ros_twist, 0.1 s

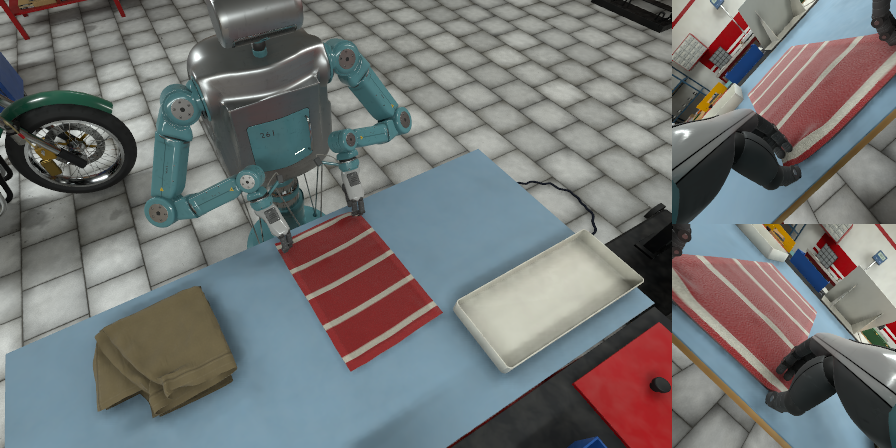R 371 -121 21, 0 0 -100, 100 9 0, 31, tips 15 24 124, 21 70 126, 4 70 126. L 364 129 27, 1 0 -100, -100 6 -1, 24, tips 15 -27 124, 21 -66 126, 4 -66 125. Base. Camera 1012 -247 956, -53 26 -81, 46 89 -2

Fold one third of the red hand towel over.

right_twist: {linear: {x: 0.001, y: 0.000, z: -0.013}, angular: {x: 0.00, y: 0.00, z: 0.00}}
right_gripper: {position: 0.031}
right_thumb: {thumb_x: 0.000, thumb_y: 0.000, thumb_z: 0.000}
right_index: {index_x: 0.000, index_y: 0.000, index_z: 0.000}
right_middle: {middle_x: 0.000, middle_y: 0.000, middle_z: 0.000}
left_twist: {linear: {x: -0.019, y: -0.005, z: -0.024}, angular: {x: 0.00, y: 0.00, z: 0.00}}
left_gripper: {position: 0.024}
left_thumb: {thumb_x: 0.000, thumb_y: 0.000, thumb_z: 0.000}
left_index: {index_x: 0.000, index_y: 0.000, index_z: 0.000}
left_middle: {middle_x: 0.000, middle_y: 0.000, middle_z: 0.000}
cmd_vel: {linear: {x: 0.000, y: 0.000}, angular: {z: 0.00}}
